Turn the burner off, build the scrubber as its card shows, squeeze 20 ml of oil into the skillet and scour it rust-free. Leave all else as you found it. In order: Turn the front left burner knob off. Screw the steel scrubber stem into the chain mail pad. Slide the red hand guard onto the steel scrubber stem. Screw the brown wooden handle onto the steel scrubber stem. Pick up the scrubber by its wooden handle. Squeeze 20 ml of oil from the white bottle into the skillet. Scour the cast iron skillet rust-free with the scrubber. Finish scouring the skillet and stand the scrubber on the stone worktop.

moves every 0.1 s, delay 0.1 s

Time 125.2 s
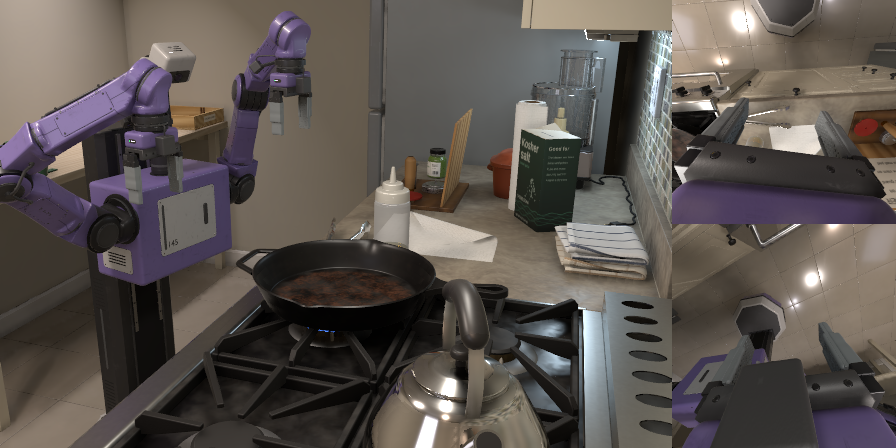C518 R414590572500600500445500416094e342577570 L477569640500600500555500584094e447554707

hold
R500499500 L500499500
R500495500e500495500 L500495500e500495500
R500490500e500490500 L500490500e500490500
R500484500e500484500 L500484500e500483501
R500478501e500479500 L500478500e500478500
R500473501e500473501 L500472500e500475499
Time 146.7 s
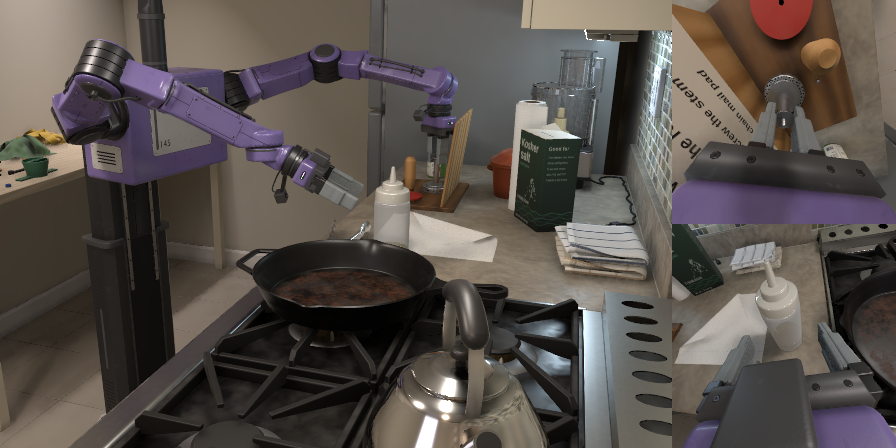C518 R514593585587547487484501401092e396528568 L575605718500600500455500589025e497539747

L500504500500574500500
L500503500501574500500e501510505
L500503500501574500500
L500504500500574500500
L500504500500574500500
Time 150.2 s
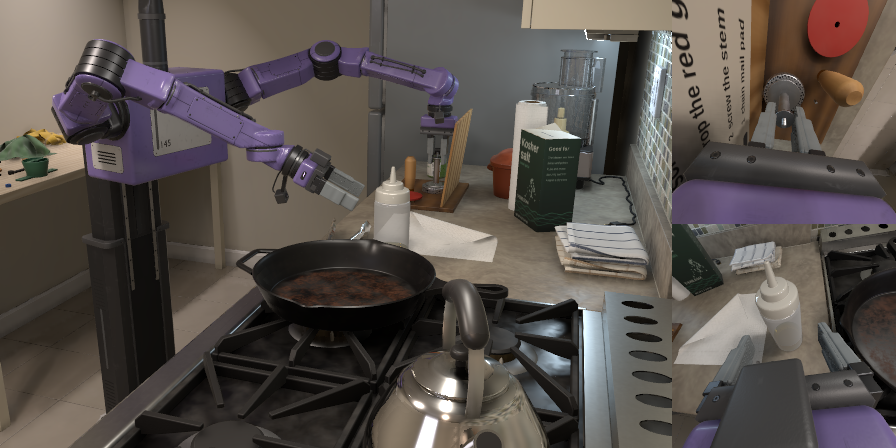C518 R514594585587547487484501401092e396528568 L575605718500600500406500534025e497536744

L500502500500557500500
L499503500500569500500
L500503501500573500500
L499503501500575501500e501510506
L499503501500575501500
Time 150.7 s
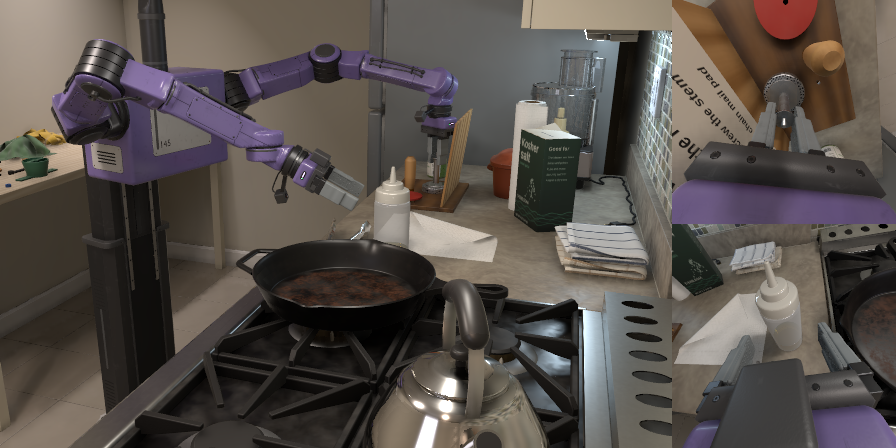C518 R514594585587547487484501401092e396528568 L575605718501600500451500587025e497539747

L500503501500576501500
L500503501500576500500e501511506
L500503501500576500500
L500503501500575500500
L500503502500575500500
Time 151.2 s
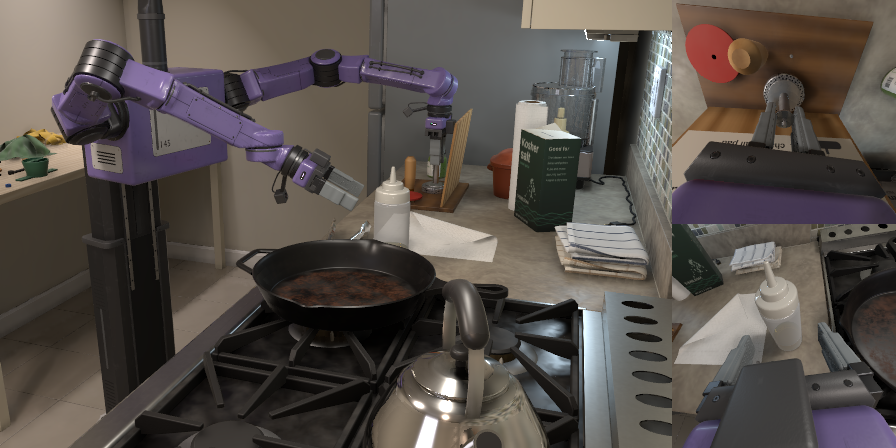C518 R514594585587547487484502401092e396528568 L575605718500600500553500585025e497543749

L500503502500575500500e501511505
L501503502501576500500
L501503502501576500500
L501503501500576500500
L501502501500573500500
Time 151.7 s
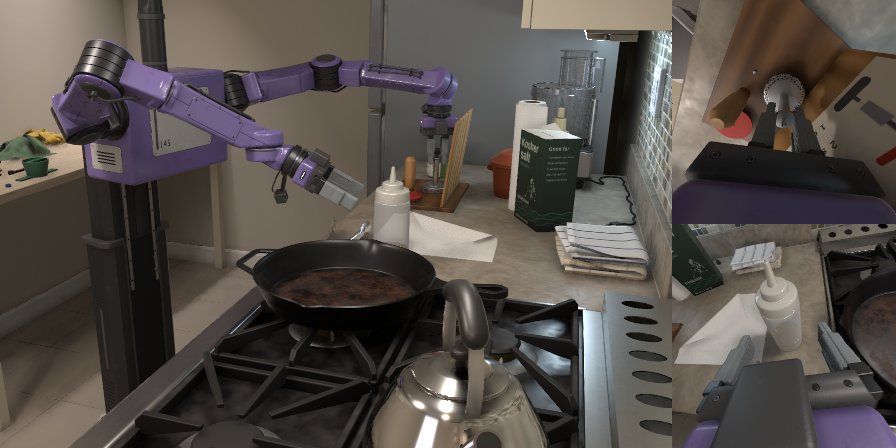C518 R514593585587547487484501401092e396528568 L575605718500600500600500496025e497546750

L501501501500560500500
L501500501500542500510
L501500500500517500500
L500499500500494500500e500502501
L499498499500467500500
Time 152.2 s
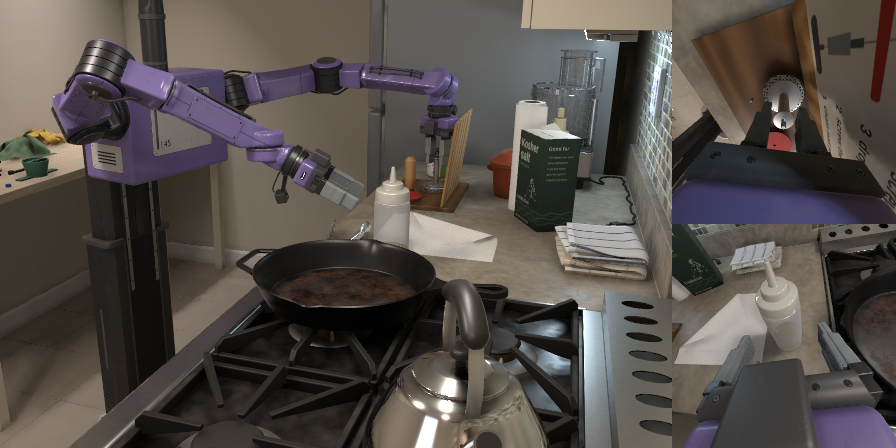C518 R514594585587547487484501401092e396528568 L575606718500600500570500428035e497547751

L499499500500446500500
L500500500500432500500
L500500500500426500500e500494498
L500500500500425500500
L500499499500424500500
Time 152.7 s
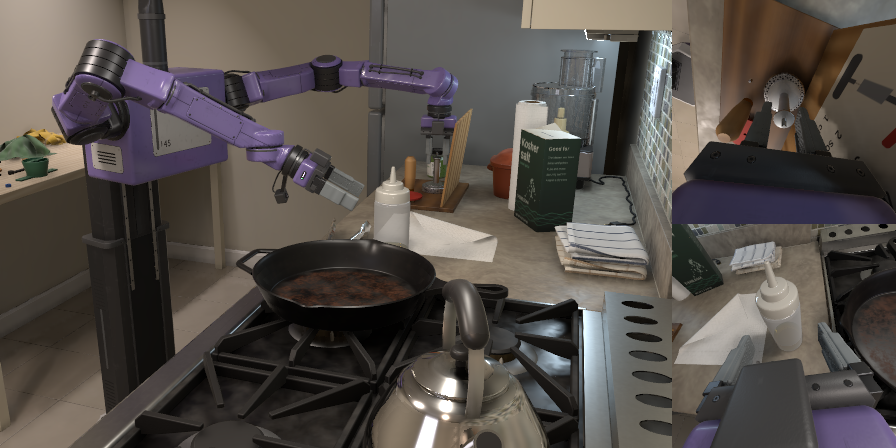C518 R514594585587547487484501401092e396528568 L575605718500600500599500490035e497546750

L500499499500424500500
L500499500500424500500e500492496
L499500500500425500500
L499500500500425500500
L500500500500425500500e500494496
